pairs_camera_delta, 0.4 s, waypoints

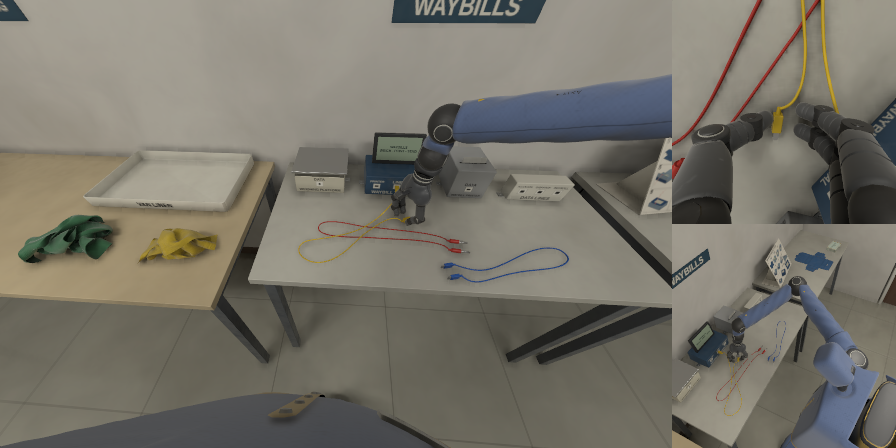R 249 -31 855, -6 59 81, -44 -74 51, 28, tips 0 -26 177, 15 25 178, -15 25 178. Base. Camera 637, 0 -68 -73

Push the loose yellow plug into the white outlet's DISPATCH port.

position x=+10 y=-11 z=-16 rotation rx=-6.1 ry=-2.9 rz=-8.7 grip=+1 index index_x=+0 index_y=+1 index_z=+0 middle middle_x=+0 middle_y=+0 middle_z=+1 | base forward=+0 left=+0 turn_left=+0.0
